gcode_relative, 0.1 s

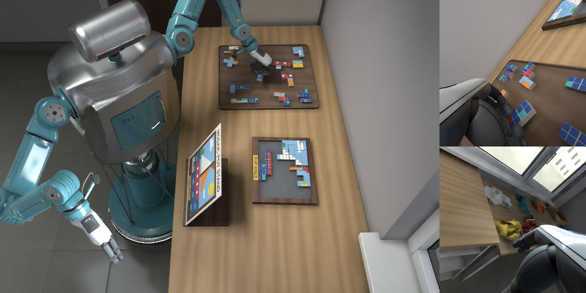R 474 -330 230, 0 0 -100, 100 0 0, 96, tips 15 -12 123, 21 106 124, 4 106 125. L 162 586 56, 0 1 -100, -86 -51 0, 8, tips 18 -30 107, 18 -62 108, 6 -44 64. Base. Camera 1015 -354 1299, -45 36 -82, 65 76 -2

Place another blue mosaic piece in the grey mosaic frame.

T2 G91 G1 X22.7 Y-17.4 Z0.5 A-0.6 B-0.1 C-5.8 S0.0
